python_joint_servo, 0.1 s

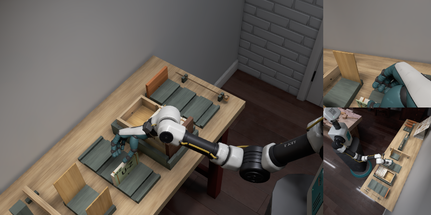R joints 30 2 86 22 -62 33, 654 -161 997, 28 62 -73, 94 -34 7, 26, tips 15 26 124, 21 67 125, 4 67 125, -13 68 122, -28 69 109. Torso joints 416. Base. Camera 290 478 2123, 19 -60 -78, -97 -23 -6
arm.servo_j([0.528, 0.040, 1.502, 0.376, -1.082, 0.576])
arm.gripper.move(0.026)
arm.move_thumb(0.015, 0.026, 0.124)
arm.move_index(0.021, 0.067, 0.125)
arm.move_middle(0.004, 0.067, 0.125)
arm.move_ring(-0.013, 0.068, 0.122)
arm.move_little(-0.028, 0.069, 0.109)
torso.move(0.416)
base.move(0.000, 0.000, 0.000)

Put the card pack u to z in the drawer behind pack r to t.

arm.servo_j([0.528, 0.016, 1.488, 0.351, -1.065, 0.572])
arm.move_ring(-0.012, 0.068, 0.122)
